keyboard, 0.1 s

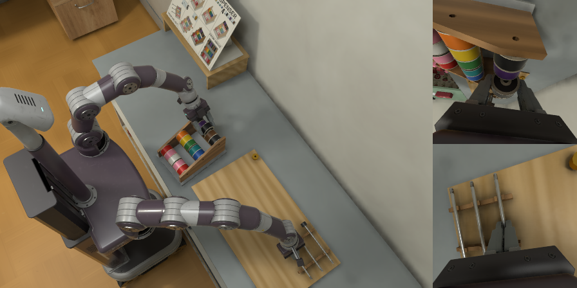R 348 1517 246, 32 92 -21, -83 16 -53, 7. L -9 1397 751, 41 81 -41, 77 -7 64, 55. Base. Camera 1548, 2 90 43, 100 -2 0

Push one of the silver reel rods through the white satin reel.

R> x7 L> f6 x9
